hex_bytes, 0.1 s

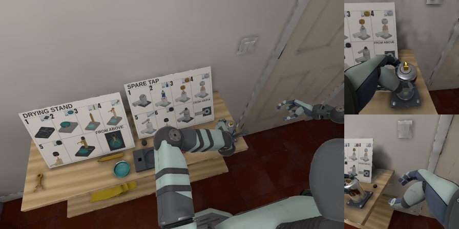R 486 741 504, -77 64 -8, -12 -2 99, 50, tips 12 8 104, 20 70 106, 5 71 105, -8 34 55. L 254 810 469, 61 69 38, 54 -2 -84, 50, tips 15 -9 104, 21 -72 105, 7 -72 105, -9 -36 47. Base. Camera 909, -2 83 56, 100 3 0

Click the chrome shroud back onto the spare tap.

8008008008008008005FB80080080080080080080080080080080080081E8007E88008008008FA800800800800800800800800800800800800800800800
